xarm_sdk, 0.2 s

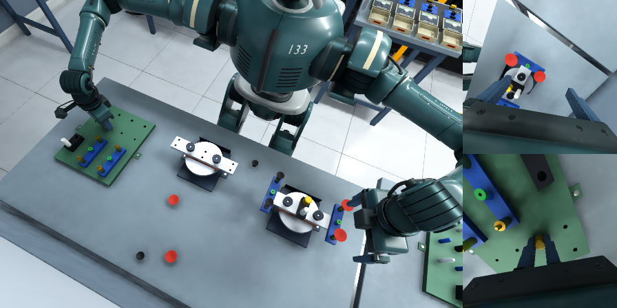R 370 -453 30, -1 -2 -100, -25 -97 2, 18. L 407 346 216, -1 1 -100, 94 33 -1, 110. Base. Camera 629 108 757, -44 -15 -89, -43 90 6
right.set_servo_cartesian([369.5, -452.6, 29.7, 178.8, 0.6, -14.8])
right.set_gripper_position(141)
left.set_servo_cartesian([407.4, 345.7, 215.9, -179.6, -0.5, 109.5])
left.set_gripper_position(850)
base.move(0.0, 0.0, 0.0)

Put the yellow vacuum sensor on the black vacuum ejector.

right.set_servo_cartesian([371.4, -453.3, 39.7, 178.8, 0.6, -14.8])
right.set_gripper_position(72)
